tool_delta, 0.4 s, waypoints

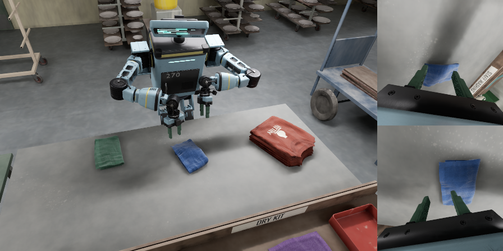R -54 1040 1101, 5 98 -20, 78 9 62, 52. L 127 1021 1265, 3 90 -44, 42 -41 -81, 60. Base. Camera 2004, 2 66 75, 100 -3 0

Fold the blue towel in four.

R534496494503491449503 L474485514495502500500 B500500500
